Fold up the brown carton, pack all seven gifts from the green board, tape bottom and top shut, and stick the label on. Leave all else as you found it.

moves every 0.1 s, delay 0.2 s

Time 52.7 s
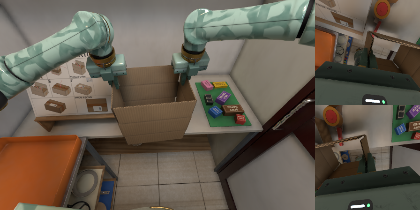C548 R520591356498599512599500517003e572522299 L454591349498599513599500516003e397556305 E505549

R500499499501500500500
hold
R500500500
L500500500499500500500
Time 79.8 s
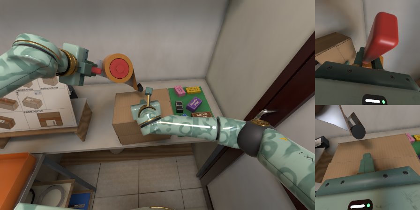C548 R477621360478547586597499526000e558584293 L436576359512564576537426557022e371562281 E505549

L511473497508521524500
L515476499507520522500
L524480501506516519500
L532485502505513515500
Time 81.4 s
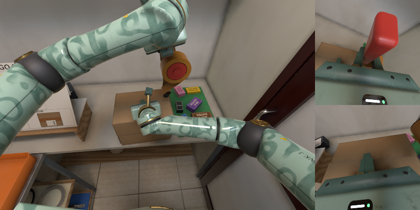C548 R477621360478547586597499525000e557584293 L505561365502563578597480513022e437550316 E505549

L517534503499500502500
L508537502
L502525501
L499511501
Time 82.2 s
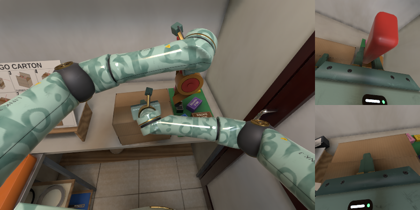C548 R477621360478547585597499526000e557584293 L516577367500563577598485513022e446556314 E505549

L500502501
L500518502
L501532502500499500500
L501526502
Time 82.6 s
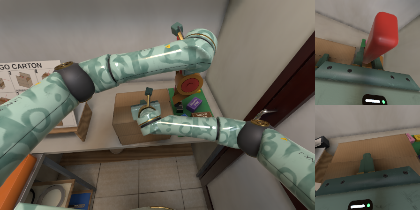C548 R477621360478547585597499526000e557584293 L516578367499563577598485513022e446557314 E505549

L501510500
hold
hold
hold
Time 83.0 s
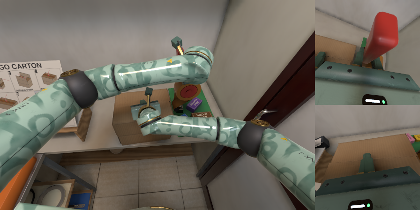C548 R477621360478547585597499526000e557584293 L517587368498563577598486514022e446560313 E505549

hold
L494501500499500501500
L488504499498501502500
L486503499
L489501499
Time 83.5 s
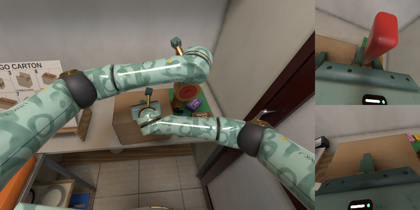C548 R477621360478547585597499526000e557584293 L514588367498565576598487513022e444561313 E505549

L492500500
L495500500
hold
hold
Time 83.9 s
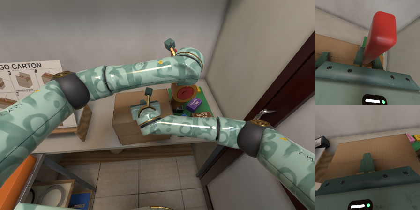C548 R477621360478547585597499526000e557584293 L512588367500564576598485513023e441562314 E505549

L496491500
L496483500
L493480501500499501500
L490482500501499499500
L486486499501500496500
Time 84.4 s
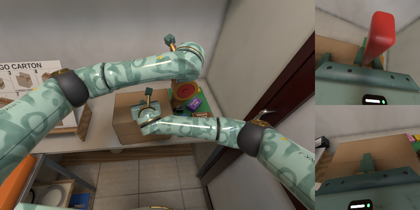C548 R477621360478547585597499526000e557584293 L511583367500565576598484513023e440559314 E505549

L482489499501500493500
L480493499501499492500
L479495499502499492500
L479498498502499492500
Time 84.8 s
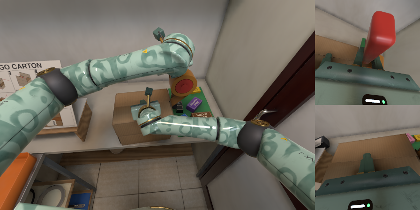C548 R477621360478547585597499526000e557584293 L507579366508563577596474512023e434560314 E505549

L479500498501499491500
L479502498501499491500
L480503498501500491500
L480504499501500492500
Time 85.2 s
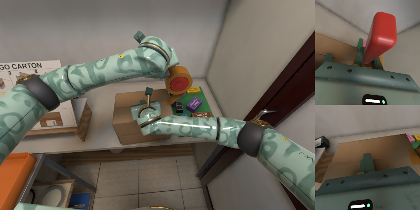C548 R477621360478547585597499526000e558584293 L498579365518559579589456512022e419564312 E505549

L480504499501499492500
L480505498501499492500
L480506498501499492500
L480507498500500492500
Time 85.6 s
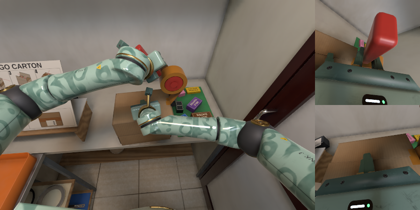C548 R477621360478547585597499526000e558584293 L491580364527553580581443511022e407568307 E505549

L480507498500500493500
L480506498500500495500
L480505498500499497500
L478504498
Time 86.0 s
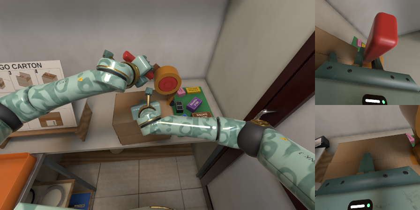C548 R477621360478547585597499526000e558584293 L483582363534548581572432509022e396571300 E505549

L477503498
L474499498499500504500
L475498497499500505500
R501507500498500500500 L483498499
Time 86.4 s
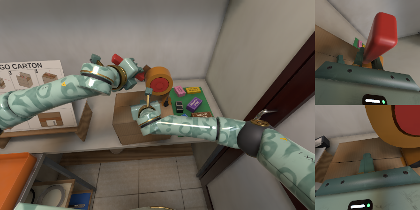C548 R477621360478547585597499526000e558584293 L475583362535547581571431510022e390571296 E505549

L493500500
L499501501500500502500
hold
R500507499
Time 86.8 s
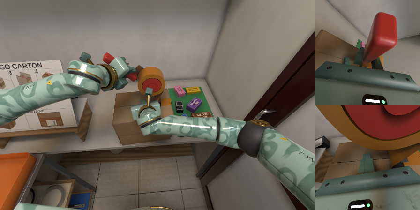C548 R477621361477547585597500526000e558584293 L469582361533549581574433510022e384568293 E505549

L500501502e506513499
Le511527496
Le515536493
Le519538491
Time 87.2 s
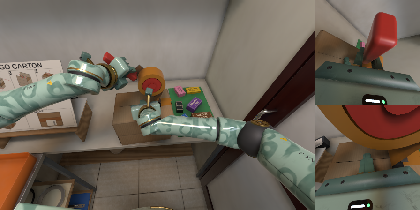C548 R477621360477547586597500526000e558584293 L469582361533549581574434510022e386573292 E505549

L499501501e523539490
Le526539489
Le531538488
Le536537487
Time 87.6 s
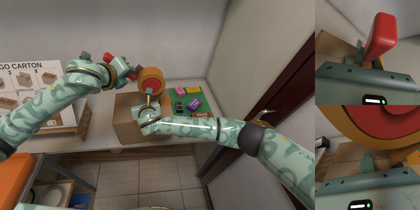C548 R477621360477547586597500526000e558584293 L469582361533549581574434510022e394588288 E505549

L499502502e539534487
Le529523490
L499502502500499501500
hold
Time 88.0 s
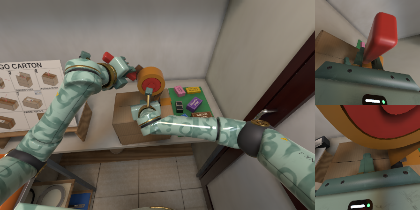C548 R477621360477547585597500526000e558584293 L469582361533549581574434510022e407601283 E505549

hold
hold
R502500495495501499500 L497501501
R505495489492502498500 L495501500
R511494480486502496500 L493501500
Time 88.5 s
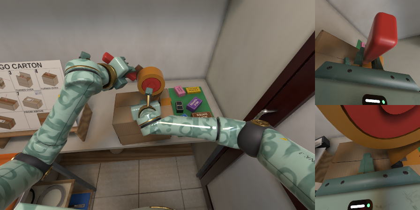C548 R477621360478547585597500526000e558584293 L469582361533549581574433510022e408602282 E505549

R516496470482501495500 L493500499
R515500472484500496500 L494500498
R510505481488500497500 L494500499500500503500
R505509491 L493501500
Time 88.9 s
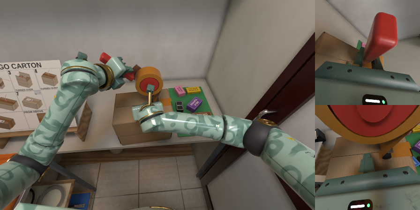C548 R481619352481562576597500524000e562584293 L467582361533549581574433510022e406602281 E505549

R501510497 L492501499
R500507499 L491502498
L489502499499500501500
L484504499499500500500
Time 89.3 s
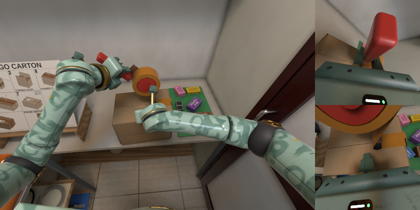C548 R484621347483570570597500524000e563584292 L464582360533549581574434510022e404601280 E505549

L480505499500500499500
L476506498501499498500
L473507497500499497500e480500478
L471508497500500497500e479499476
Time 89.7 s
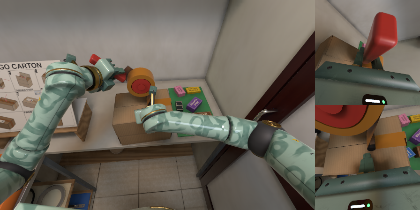C548 R483621347483569570597500524000e563584292 L457583360535547581571431509022e396601274 E505549

L469508497500500496500e478497474
R501507500498500499500 L468508497500499496500
L468508497501499497500
L468508497501500497500
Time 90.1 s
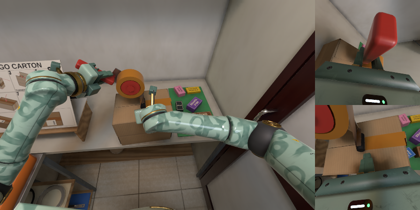C548 R483621347483569570597500524000e563584292 L447585358538543581566425509022e389601265 E505549

L467509496500500497500e482492474
L466509496500499497500
L465508496500499497500
L465508497500500497500
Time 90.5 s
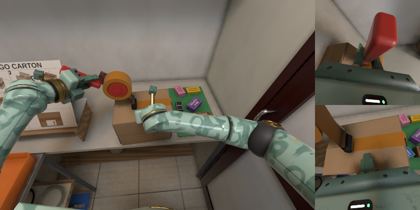C548 R484621347483570570597500524000e563584292 L432588356543538582558419508022e379597251 E505549

L465508497500500497500e487488479
L466508496500499498500
L468508496500499498500
L471507497500499499500
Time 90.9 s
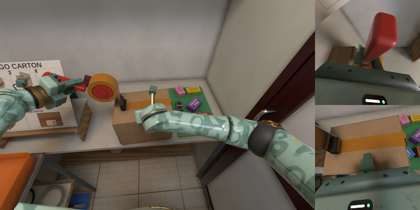C548 R484621347483570570597500524000e563584292 L418591354546534582551414507022e374592241 E505549

L473506498500499500500
L477505499500499500500
L482505499500500500500
L491504499
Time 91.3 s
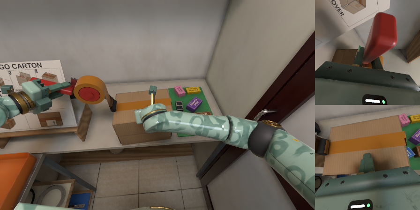C548 R484621347483570570597499524000e563584292 L407593353547531583547412507022e372590237 E505549

L499506500
L506505501
L509501502500500500500
L507499501
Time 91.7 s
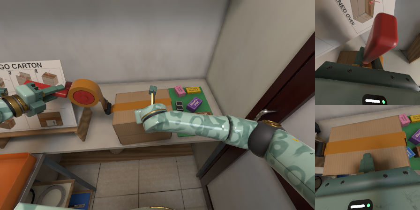C548 R484621347483570570597499524000e563584292 L403597352546532583548412507022e373591236 E505549

hold
L501499500501500498500
R500507500
hold
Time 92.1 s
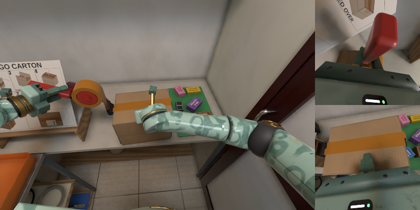C548 R484621347483570570597499524000e563584292 L405597352546532583549413507022e373591236 E505549

hold
L503499501
L506499501
hold
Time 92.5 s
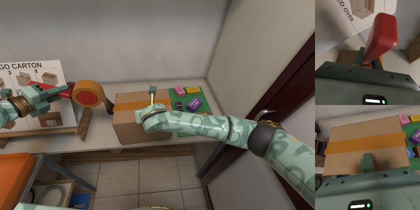C548 R483621347483570570597499524000e563584292 L405597353546532583548413506022e373592236 E505549

hold
L503499500500500497500
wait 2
L505504500500500499500
L508510501499500500500
L512514502499500504500
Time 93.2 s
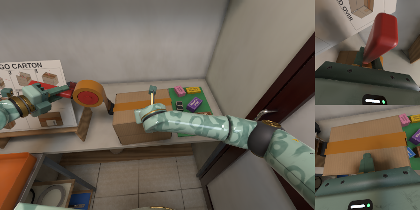C548 R484621347483570570597499524000e563584292 L406597353546532583549413507022e373591236 E505549

L515512502498501510500
L521499503498501516500e498498513
L527484504497501517500e497496524
L530477504497500519500e497493533
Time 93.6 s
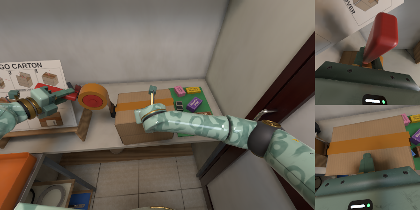C548 R483621347483570570597499524000e563584292 L410601353542538582557418508022e373592239 E505549

L529475504497500518500e497489537
L518483503499501510500
hold
hold
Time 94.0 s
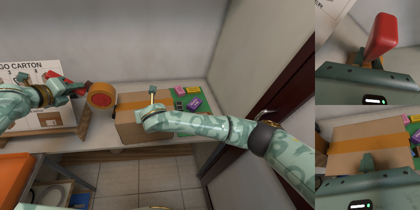C548 R483621347483570570597499524000e563584292 L421592355528552581579439511022e372589252 E505549

hold
R502505499 L487498498500500496500
R503503499 L473498495500500494500
R502502499 L466495493501499494500e490488478
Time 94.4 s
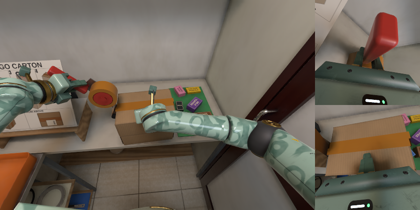C548 R484621347483570570597499524000e564584292 L422592355529552581579439510022e373589252 E505549

R501500498 L469490493501499495500e493491482
R502498498 L478479492501499496500
R502496499 L488468491
R502495499 L496459490500498497500
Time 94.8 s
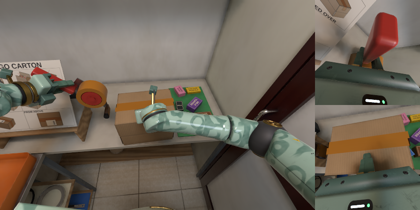C548 R484621346483570569597499524000e564584292 L409589352533549581573433510022e367582242 E505549

R502495498 L502454492498496495500
R502495498 L508455501494491488500
R502495499 L513461510490486482500
R502497500 L512480512490486482500
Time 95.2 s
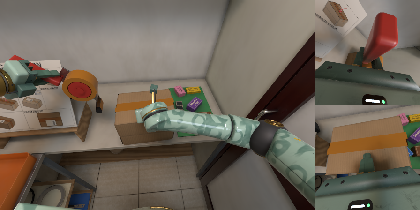C548 R485619346483571569597499524000e565584292 L407573349532549581569430515022e361571244 E505549

R501497500 L509495509492488486500e495467515
R501497499 L508504507493490488500e496469510
L508505507494491488500e499472512
R502498499 L507512507493489486500e503496513
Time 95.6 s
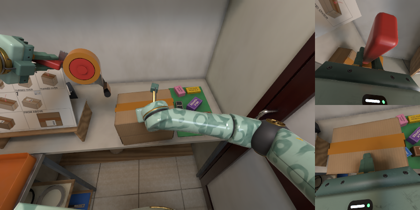C548 R485618345483571569597499524000e565583292 L412566353528553580547420537022e358554251 E505549

R502497499 L508524509490484480500e510530519
R503496499 L510538510488479475500e515546521
R503495500 L509546509488477474500
R503495499 L507550507488476474500
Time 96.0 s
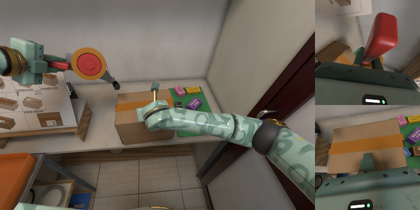C548 R486617345483571569597499524000e566583293 L414574357524557579518418554022e361561258 E505549

R503496498 L506554505488475474500
R503496499 L506556504488475474500
R503495499 L506557504489474475500e528546501
R504495500500501500500 L505559504489474475500e532547499
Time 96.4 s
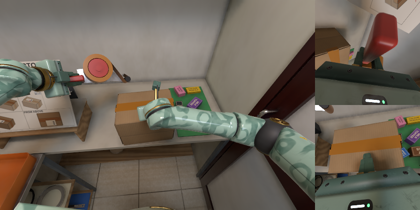C548 R487615345483571569597499524000e567582293 L417596360517563576468431565022e369579261 E505549

R506496501 L505560504490474475500e534543497
R508496501 L505560504491473476500
R508496501 L505561504492472477500
R509496502 L505563504493471478500
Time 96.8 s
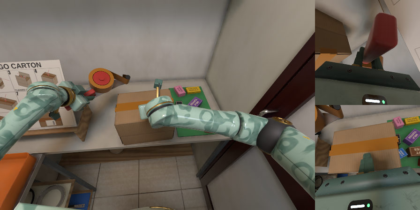C548 R489613346484571569597499523000e569581293 L420620363512570571425460553022e383597260 E505549

R509496502500501500500 L504565503493471478500
R508496502 L504564502494475481500
R508496502 L502558501497484488500
R508496502 L501550499499491494500
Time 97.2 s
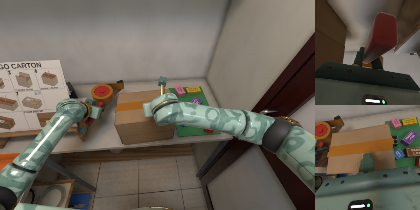C548 R493612346484571569597500523000e572581292 L422647365507575566402493518022e400610259 E505549

R508496502500501500500 L500538498
R507497501 L499525498501499499500
L498511498501500500500
hold
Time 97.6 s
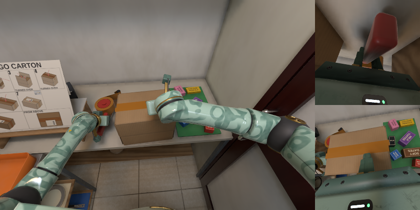C548 R496610348485571569598499522000e574580292 L423667366506577564400502506022e406612260 E505549

hold
hold
L499499499502500501500
hold
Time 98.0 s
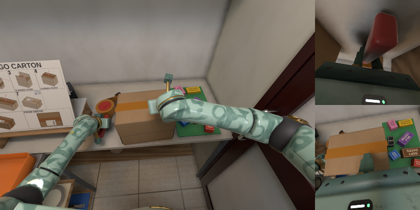C548 R496610348485571569598499522000e574580292 L422669365506577564400502506022e406612260 E505549

R501499499
L500498500501500501500
hold
hold
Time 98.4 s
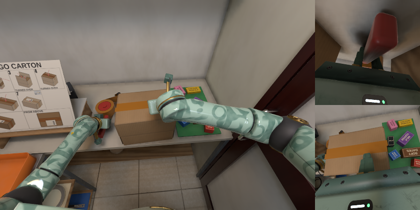C548 R497610348485571569598499522000e575580292 L422669365505577564400501506022e407612260 E505549

L500498499502500501500
hold
L500499499
L500501500
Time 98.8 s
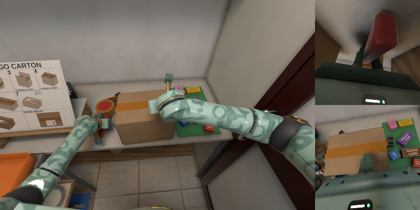C548 R497610348485571569598499522000e575579292 L422669365504576564400500506022e407612260 E505549

L500502501502500501500
L500502500
L500498499
hold
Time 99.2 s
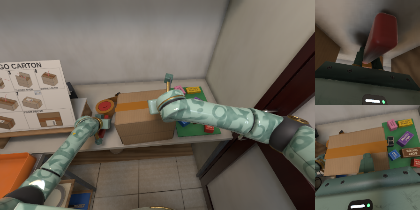C548 R497610348485571569598499522000e575579292 L422669366503576565400499506022e407613260 E505549

L500498500
hold
hold
hold
L500499500500500500510
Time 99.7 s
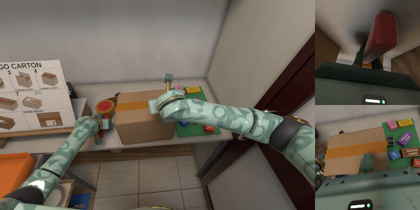C548 R497610348485571569598499522000e575579292 L422669365504576565400499506022e407613260 E505549

L500499500500500500506
hold
hold
L500500500500500500527
hold
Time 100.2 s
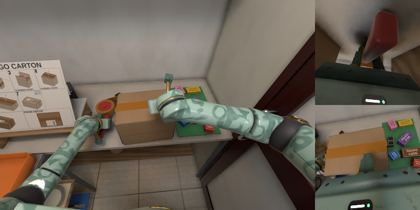C548 R497610348485571569598499522000e575579292 L422669365504576565400500506028e407613260 E505549

hold
hold
L500491499
L500477498
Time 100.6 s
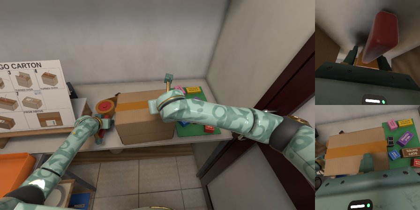C548 R497610348485571569598499522000e575580292 L422669366504576565400500506055e407612260 E505549

L501469494502503503484
L505469487504508507500
L508474476506514512460
L512479466508521517468
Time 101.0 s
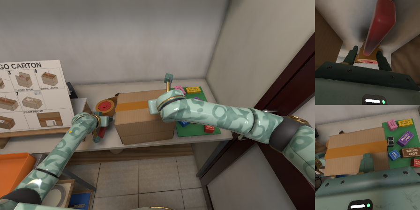C548 R497610348485571569598499522000e575580292 L423660364503575566400497509041e403612256 E505549

L516483460509526521486
L520484458510527523500
L522484460511527523500
L524484462511527524500
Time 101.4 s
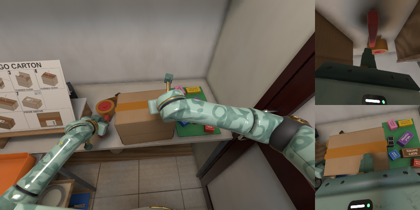C548 R497610348485571569598499522000e575579292 L428651350507568573412470537000e393609242 E505549

L525484464512526525500
L526484465513524526500
L528484467514523526500
L530484469514522526500
